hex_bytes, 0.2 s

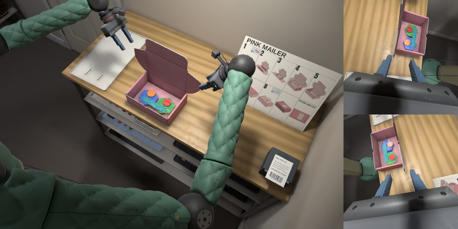R 127 861 627, -49 82 30, 56 4 83, 50. L -219 859 846, 45 82 -34, -56 -3 -83, 48. Base. Camera 1095, -1 87 48, 100 2 0

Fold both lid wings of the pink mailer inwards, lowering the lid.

7F885A7F17FE7EF7EC8C77EB7397F48068227EF88A7FF802803
